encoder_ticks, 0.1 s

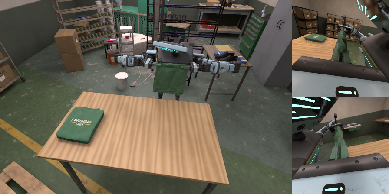R joints 134 84 -81 138 -6 31 -66, 348 -142 365, 10 99 0, 99 -10 5, 6. L joints 142 67 -91 139 -4 15 -71, 351 58 361, 6 -100 -1, -100 -6 -6, 8. Torso joints 338. Base. Camera 1595 -114 1045, -75 -9 -65, -13 99 1
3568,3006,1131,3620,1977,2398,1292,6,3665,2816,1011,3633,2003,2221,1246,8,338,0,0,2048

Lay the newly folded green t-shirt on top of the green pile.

3592,3037,1159,3593,1988,2455,1358,4,3731,2763,997,3626,2015,2172,1314,6,338,0,0,2048
